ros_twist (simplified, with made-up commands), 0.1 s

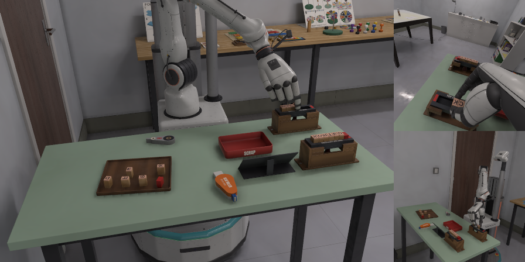R 402 383 100, 0 38 -93, 100 1 0, 10, tips 22 42 177, 23 84 178, 9 64 89, -14 61 80, -31 60 73. Camera 1561 -76 610, -89 8 -45, 11 99 -5

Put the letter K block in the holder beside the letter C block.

twist: {linear: {x: 0.002, y: -0.001, z: 0.038}, angular: {x: 0.00, y: 0.00, z: 0.00}}
gripper: {position: 0.020}
thumb: {thumb_x: -0.001, thumb_y: -0.065, thumb_z: 0.000}
index: {index_x: 0.000, index_y: 0.102, index_z: -0.002}
middle: {middle_x: 0.001, middle_y: -0.020, middle_z: 0.061}
ring: {ring_x: 0.005, ring_y: -0.008, ring_z: 0.027}
little: {little_x: 0.004, little_y: -0.029, little_z: 0.030}
